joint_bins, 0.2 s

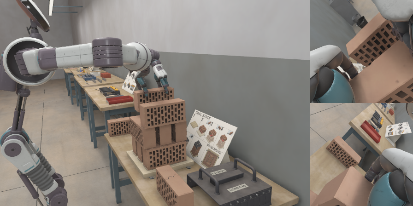R joints 115 58 -104 111 109 -46 -47, 650 -164 431, 21 0 -98, 5 100 1, 44, tips 22 15 154, 22 102 155, 9 55 79. L joints 100 15 -82 74 96 -58 -42, 788 -172 431, 20 -1 -98, 5 100 0, 44, tips 22 -14 153, 22 -101 155, 9 -56 79. Torso joints 525. Base. Camera 53 -1561 752, 42 87 -25, 90 -44 -5

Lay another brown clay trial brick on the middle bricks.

131 147 130 133 136 119 113 61 128 128 128 128 128 128 128 128 128 132 115 125 127 123 131 142 62 128 128 128 128 128 128 128 128 128 127 128 128 128
